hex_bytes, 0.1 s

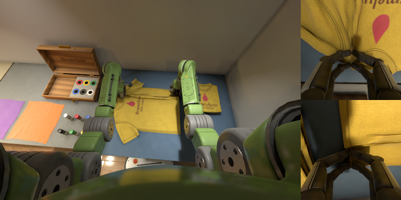R 179 770 448, -4 100 0, -100 -4 7, 0, tips 18 -10 141, 18 5 139, -18 7 140, -18 -7 140. L -196 768 434, 0 100 0, -8 0 -100, 0, tips 19 9 144, 18 -6 143, -18 -7 144, -18 8 144. Base. Head -6 63. Camera 782, 0 89 45, 100 0 0

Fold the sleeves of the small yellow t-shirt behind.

80280980D800800800FFF8007BF81B80085F82E80085C82C8007A382C800800800800800800FF2800800800800800800800800800800800800800800800800800
